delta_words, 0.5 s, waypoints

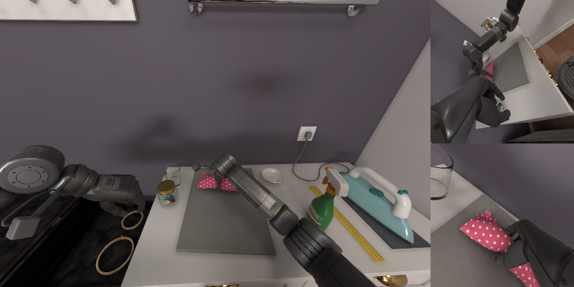R 18 497 495, 0 100 0, 1 0 100, 35, tips 18 29 125, 19 76 127, 4 81 126, -13 60 122, -34 83 111. L -234 361 257, -5 99 16, -95 0 -31, 13, tips 14 -27 124, 15 -66 125, 6 -43 74, -10 -40 66, -22 -39 59. Base. Camera 745, 0 49 87, 100 0 0

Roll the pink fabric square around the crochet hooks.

R left 1 up 13 close 1t499502499i500500500m500500500r500499500l500500500 L right 0 open 1t500500500i500500500m500500500r500500499l500500499 B500500500
